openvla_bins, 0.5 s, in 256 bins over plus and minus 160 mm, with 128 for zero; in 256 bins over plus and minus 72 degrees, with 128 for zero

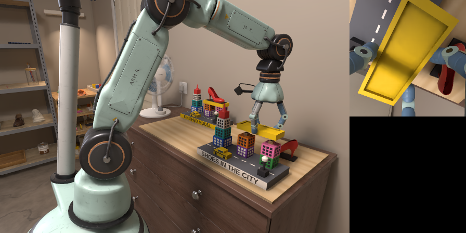R 295 34 684, 0 95 30, 80 -18 58, 62, tips 0 -45 147, 30 19 146, -31 19 146. Base. Camera 1275, -1 -95 -30

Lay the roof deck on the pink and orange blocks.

126 144 128 128 128 128 83 128 128 128 128 128 128 128 128 128 128 128 128
